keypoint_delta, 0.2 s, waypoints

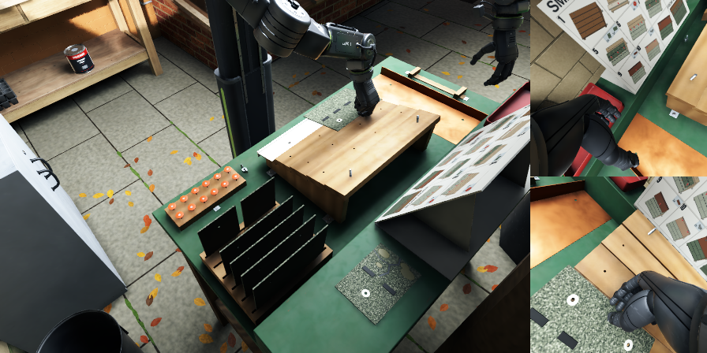R 236 706 852, -24 93 27, 61 36 -70, 9, tips 12 28 104, 20 50 106, 5 49 106, -9 36 47, -19 35 42. L 544 589 835, -22 94 26, -32 -32 89, 60, tips 12 -3 105, 18 -75 105, 3 -76 105, -10 -76 102, -23 -76 91. Base. Camera 1625, -6 76 65, 100 8 0

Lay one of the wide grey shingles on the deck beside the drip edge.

R498490502497499503503502497t500499500i500501500m499500500r500500500l500500500 L500500500501501495498498503t500499500i500500500m500500500r500500500l500499500 B500500500
